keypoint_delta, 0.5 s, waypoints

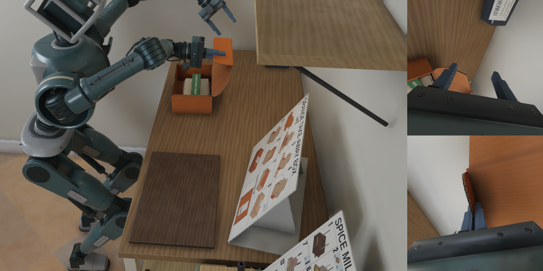R 76 752 1397, 99 11 -2, -11 99 1, 2. L 102 756 1660, 63 66 -40, 72 -70 -2, 75. Base. Camera 968, 1 63 77, 100 -1 0

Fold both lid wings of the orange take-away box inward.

R418453502501522500480564501 L500500500 B500500500
